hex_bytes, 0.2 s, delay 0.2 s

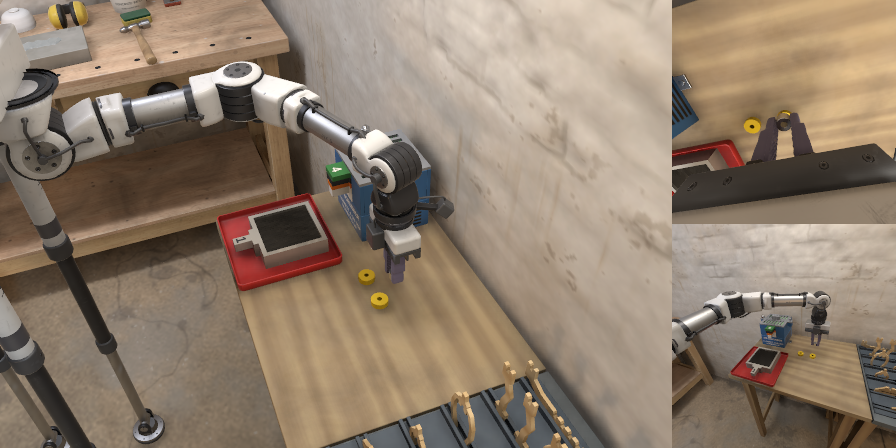R 58 784 783, 0 100 0, 33 0 -94, 19. Base. Camera 865, -4 65 76, 100 6 0

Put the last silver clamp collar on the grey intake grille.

8D065168A7F3804803EBB800800800
